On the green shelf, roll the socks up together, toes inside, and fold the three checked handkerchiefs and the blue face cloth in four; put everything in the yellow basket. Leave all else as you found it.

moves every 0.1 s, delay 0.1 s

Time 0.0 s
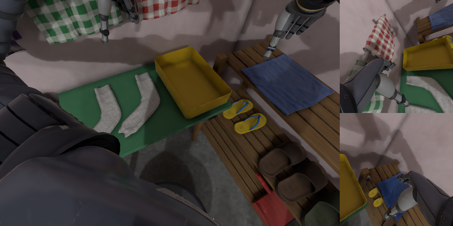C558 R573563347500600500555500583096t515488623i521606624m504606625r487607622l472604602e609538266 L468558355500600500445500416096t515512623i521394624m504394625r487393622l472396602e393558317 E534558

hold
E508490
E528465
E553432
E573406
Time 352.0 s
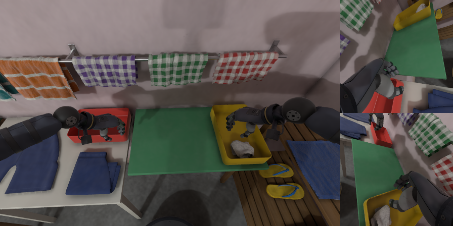C550 R567626335500600500427500568038t515521624i521573626m504573626r487574622l472576609e637567259 L442645340500600500421500438038t515479624i521426625m504427625r487426621l472425609e375577266 E500550

R494496500
R499499500
hold
hold
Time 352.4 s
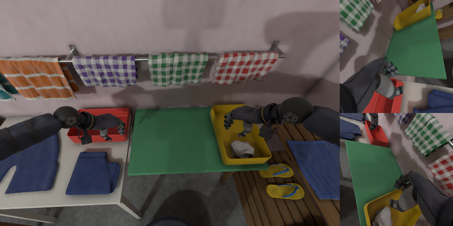C550 R565625335500600500431500572038t515521624i521573626m504573626r487574622l472576609e636568260 L442645340500600500421500438038t515479624i521426625m504427625r487426621l472425609e375577266 E500550

hold
R497495502500502501500i500501500 L504493502501497499500m500499500l500499500
R494489505501504501500t500499500m500501500r501501500l500501500 L508484504503494498500t500501500i500499500r500499500l500498500
R491483509502505501500 L513475505504491497500m500499500
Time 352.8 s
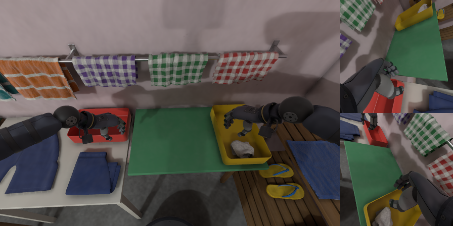C550 R564623335499600500433499574038t515520624i521573626m504573626r487574622l472576609e636568260 L443642340501600501423502436038t515479624i521426625m504427625r487426621l472424610e375577266 E500550

R489479511502506501500t500498500i500501500r500502500l500502500 L516469506505489496500t500502500m500499500r500498500
R489477512502507501500m500501500 L518465507506488496500m500499500
R488477513502507501500i500502500m500502500 L518466507506487496500t500502500i500499500m500498500l500499500
R488477513502507501500r500501500e494499516 L518466508505487496500r500499500
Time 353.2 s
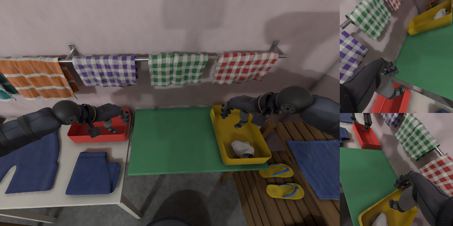C550 R559614340498600504440496580041t514519624i521574626m504575626r487576622l472578609e635569265 L451628344506599510436511424041t515481624i521425625m504425625r487424621l472423610e374575266 E500550

R488477512502507501500t501498500r500501500l501501500 L518466508505487496500i500498500r500499500l500498500
R488477512501507501500 L519466508506487496500t500501500i500499500m500499500
R488477512502507502500i500501500m500501500r500501500l500502500 L519466507506488496500t500501500i500499500m500499500r500499500
R488477513502507502500t500499500l500501500 L518466507506488496500t500501500
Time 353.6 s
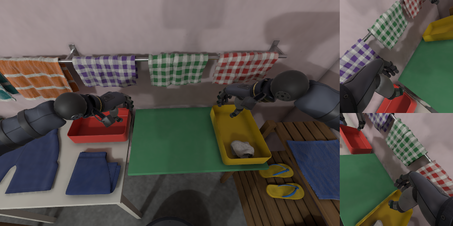C550 R554604346496600506449493586044t515517624i521576626m504576626r487576621l473579609e631569272 L459613348508598520453522415044t515482624i521424625m504424625r487424621l472421610e377578270 E500550

R488477513502507501500i500501500r500501500 L518467508505488496500t500501500i500499500m500499500r500499500l500499500
R488476515501506500500 L519468508505489496500t500501500
R488475516501506500500 L519469509506491497500
R488474517501506500500 L519469509506493498500
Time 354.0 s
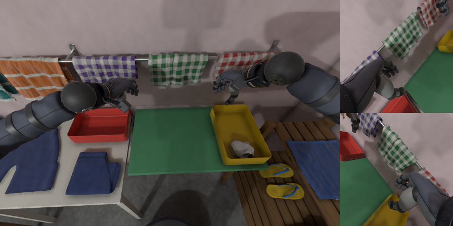C550 R548593352496600509458490590045t515517624i521577626m504577626r487577621l473579609e626569281 L467599352510595530470532410045t515483624i521423625m504423625r487423621l472420610e384581278 E500550

R487473518500506500500 L518470509506494499500
R487472519500506500500 L518471509506494499500
R488472519501506500500 L518471510506494499500
R488473519501506500500 L519471510506494499500
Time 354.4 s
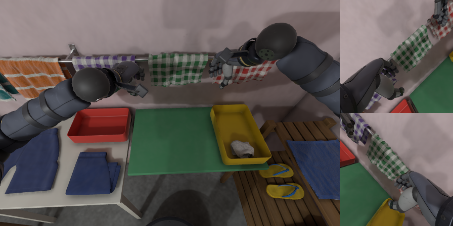C550 R543581360496599510467490594045t515517624i521577626m504577626r487577621l473579609e618567293 L475585356509591540480540411046t515483624i521423625m504423625r487423621l472420610e393582289 E500550

R488474519500506500500 L518472510506494499500
R489477520500506500500 L516475512506494499500e522490521
R490480520500505500500e481485517 L514479513505495499500
R492486521500503500500e484488513 L511485516504497499500
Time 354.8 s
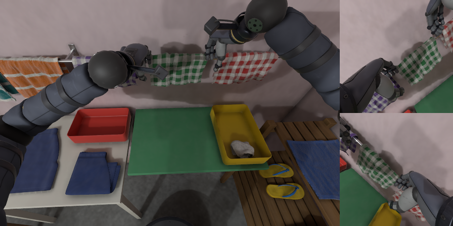C550 R538570369497599510476490597045t515517624i521577626m504577626r487577621l473579609e608561302 L482573362506587548488549413046t515483624i521423625m504423625r487423621l472420610e404578300 E500550

R493492521501502500500e485491511 L508491518503498499500
R495496522501502500500 L505495520
R496498522 L503498521502499500500
R495499522500501500500 L503499521503499500500
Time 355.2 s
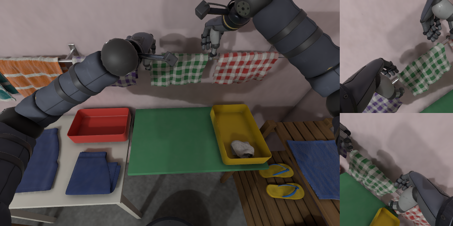C550 R535567379498599510479490597045t515517624i521577626m504577626r487577621l473579609e601557307 L485569371505586551492552415046t515483624i521423625m504423625r487423621l472420610e410576304 E500550

R495500522 L503499521502499500500
R497500518501501500500 L503499517501499499500
R498499512501501500500 L502499512502499499500
R499499505
